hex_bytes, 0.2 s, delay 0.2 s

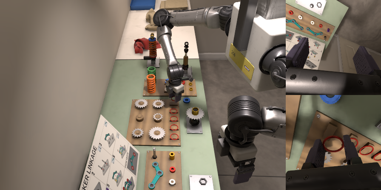R 121 975 1130, 1 100 1, 57 0 -82, 41. L 203 607 425, 0 100 0, 19 0 -98, 94. Base. Camera 1040, -4 64 77, 100 6 0

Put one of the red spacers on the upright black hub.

7CDA2170680C8527FFAE4800800800800800800000800800800
